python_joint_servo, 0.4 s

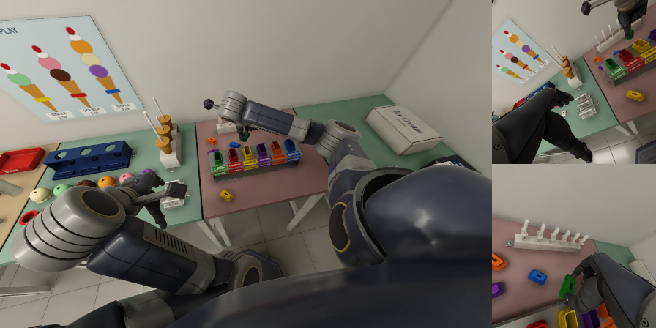R joints 32 70 -78 91 31 -105 91, 554 -197 945, 1 0 -100, 70 -71 1, 18, tips 15 22 124, 16 67 125, 7 44 67, -9 40 60, -21 40 54. L joints -78 49 49 142 -60 -115 -28, 327 118 1025, 0 0 -100, -100 0 0, 96, tips 15 12 123, 21 -106 124, 4 -106 125, -13 -107 122, -28 -104 102. Torso joints 571. Base. Camera 101 -27 1421, 54 -21 -82, -36 -93 0
right.servo_j([0.562, 1.219, -1.360, 1.596, 0.543, -1.836, 1.594])
right.gripper.move(0.018)
right.move_thumb(0.015, 0.022, 0.124)
right.move_index(0.016, 0.067, 0.125)
right.move_middle(0.007, 0.044, 0.067)
right.move_ring(-0.009, 0.040, 0.060)
right.move_little(-0.021, 0.040, 0.054)
left.servo_j([-1.356, 0.863, 0.851, 2.478, -1.042, -2.011, -0.490])
left.gripper.move(0.096)
left.move_thumb(0.015, 0.012, 0.123)
left.move_index(0.021, -0.106, 0.124)
left.move_middle(0.004, -0.106, 0.125)
left.move_ring(-0.013, -0.107, 0.122)
left.move_little(-0.028, -0.104, 0.102)
torso.move(0.571)
base.move(0.000, 0.000, 0.000)

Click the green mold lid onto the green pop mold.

right.servo_j([0.495, 1.252, -1.375, 1.782, 0.626, -1.735, 1.417])
right.gripper.move(0.003)
right.move_thumb(0.017, 0.045, 0.117)
right.move_index(0.019, 0.045, 0.117)
right.move_middle(0.007, 0.044, 0.063)
right.move_ring(-0.010, 0.041, 0.057)
right.move_little(-0.021, 0.041, 0.052)
left.servo_j([-1.354, 0.865, 0.849, 2.477, -1.044, -2.011, -0.491])
